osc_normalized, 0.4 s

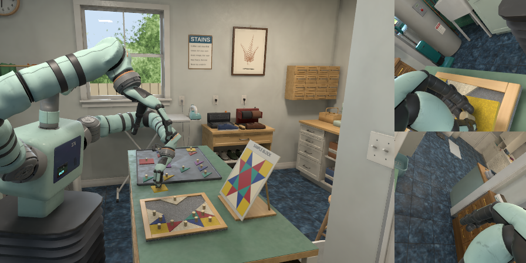R 499 -309 1287, 0 0 -100, 94 -34 0, 81, tips 13 -10 103, 18 89 104, 3 90 105. L 426 101 969, -3 -3 -100, 16 99 -4, 6, tips 13 -30 105, 20 -48 106, 6 -49 105. Base. Camera 658 -953 1447, -7 97 -23, 100 8 1

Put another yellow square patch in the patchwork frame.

[0.000, -0.004, -0.001, 0.000, 0.000, 0.000, -1.00, 0.000, 0.000, 0.000, 0.000, 0.000, 0.000, 0.000, 0.000, 0.000, -0.092, -0.231, -0.126, 0.002, 0.002, -0.159, 0.95, 0.000, 0.000, 0.000, 0.000, 0.000, 0.000, 0.000, 0.000, 0.000, 0.000, 0.000, 0.000]
